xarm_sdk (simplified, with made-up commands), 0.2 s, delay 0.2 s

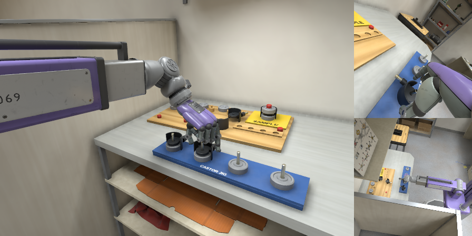R 632 -152 60, 3 1 -100, 0 -100 -1, 44, tips 15 2 122, 15 89 122, 7 33 76, -8 29 69, -17 31 60. Base. Camera 167 -401 365, 74 55 -39, 57 -82 -7
arm.set_servo_cartesian([632.0, -151.6, 59.9, -179.4, -1.5, 0.2])
arm.set_gripper_position(399)
arm.move_thumb(15.2, 2.2, 122.0)
arm.move_index(14.8, 88.5, 122.1)
arm.move_middle(6.9, 33.3, 75.7)
arm.move_ring(-8.0, 29.2, 68.7)
arm.move_little(-17.4, 30.7, 59.7)
base.move(0.0, 0.0, 0.0)

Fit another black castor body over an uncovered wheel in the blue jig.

arm.set_servo_cartesian([631.9, -152.2, 69.3, -179.4, -1.5, 0.2])
arm.set_gripper_position(384)
arm.move_thumb(15.2, 5.0, 122.0)
arm.move_index(14.8, 89.7, 122.1)
arm.move_middle(5.8, 35.9, 85.6)
arm.move_ring(-8.4, 30.9, 75.3)
arm.move_little(-17.0, 30.8, 66.3)
